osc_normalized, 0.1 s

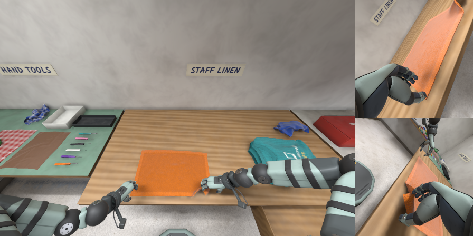R 342 -169 861, 0 0 -100, 22 98 0, 57, tips 13 7 105, 18 76 105, 3 77 105, -10 73 102. L 329 222 857, 11 -3 -99, -92 37 -11, 33, tips 13 -17 104, 18 -62 105, 3 -62 105, -11 -63 103. Base. Head 0 42. Camera 137 0 1537, 74 0 -67, 0 -100 0

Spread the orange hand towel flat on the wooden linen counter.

[0.009, -0.020, 0.041, 0.000, -0.001, 0.007, -0.54, -0.001, -0.008, 0.000, 0.001, 0.007, 0.000, 0.000, 0.006, 0.001, 0.000, 0.006, 0.000, 0.024, 0.027, 0.045, 0.011, 0.008, -0.072, 0.05, 0.000, 0.008, 0.000, 0.000, 0.000, 0.000, 0.000, 0.000, 0.000, 0.000, 0.000, 0.000, 0.000, 0.000, 0.000, 0.000, 0.000]
